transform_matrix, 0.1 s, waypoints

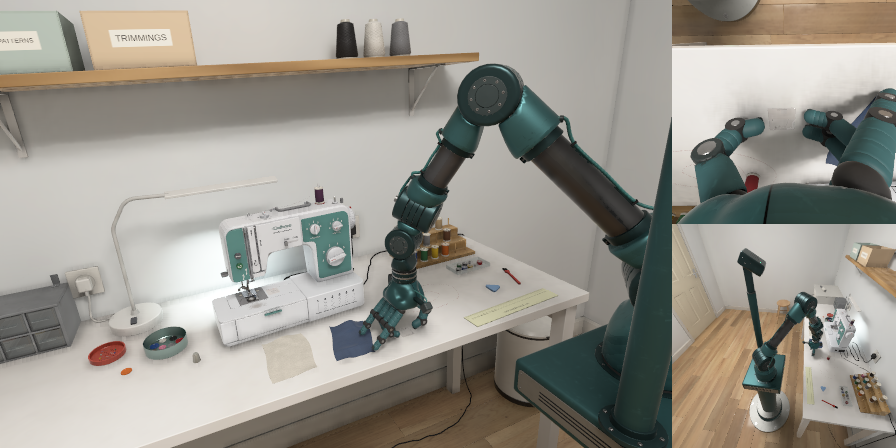R 398 312 7, 0 1 -100, -1 100 1, 44, tips 0 -32 129, 35 102 130, 12 30 131, -12 30 131, -35 102 129. Camera -351 762 598, 89 -34 -32, -38 -92 -7
matrix: -1.000 -0.008 0.003 0.398 -0.008 1.000 0.005 0.312 -0.004 0.005 -1.000 0.007; gripper: 0.044; thumb: 0.000 -0.032 0.129; index: 0.035 0.102 0.130; middle: 0.012 0.030 0.131; ring: -0.012 0.030 0.131; little: -0.035 0.102 0.129

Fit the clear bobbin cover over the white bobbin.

matrix: -1.000 -0.019 -0.002 0.398 -0.019 1.000 0.007 0.312 0.001 0.007 -1.000 0.001; thumb: 0.000 -0.033 0.129; little: -0.035 0.103 0.129
